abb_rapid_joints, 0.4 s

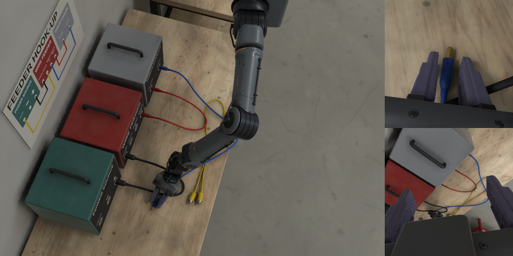R joints 149 -1 -122 85 -50 61 -120, 455 60 552, 2 13 -99, -81 -57 -9, 94. L joints 1 84 -58 84 0 -36 -49, 339 736 28, 41 59 -69, 82 -57 0, 28. Torso joints 558. Base. Camera 205 1256 1913, 1 -41 -91, -100 -6 2
T_ROB_R: MoveAbsJ [149.1,-0.6,-121.6,84.6,-50.5,60.7,-120.4], vmax, fine, tool0;
T_ROB_R: g_MoveTo 94.0;
T_ROB_L: MoveAbsJ [1.1,83.6,-58.1,84.3,0.4,-35.9,-49.4], vmax, fine, tool0;
T_ROB_L: g_MoveTo 28.3;
Set_torso [558.0];
Set_base [0.0,0.0,0.0];

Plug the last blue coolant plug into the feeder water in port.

T_ROB_R: MoveAbsJ [149.1,-0.6,-121.5,84.7,-50.5,60.7,-120.4], vmax, fine, tool0;
T_ROB_L: MoveAbsJ [1.0,82.3,-58.4,83.3,1.0,-36.0,-50.0], vmax, fine, tool0;
T_ROB_L: g_MoveTo 0.3;
